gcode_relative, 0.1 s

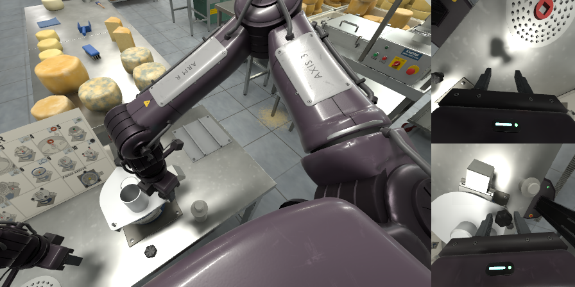R 388 -37 185, 0 0 -100, -91 -41 0, 47. L 406 278 81, 0 0 -100, 69 73 0, 52. Base. Camera 119 -39 708, 51 -34 -79, -55 -84 0

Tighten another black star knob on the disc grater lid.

T1 G91 G1 X0.3 Y-0.2 Z0.2 A-0.3 B-0.1 C12.2 S47.1
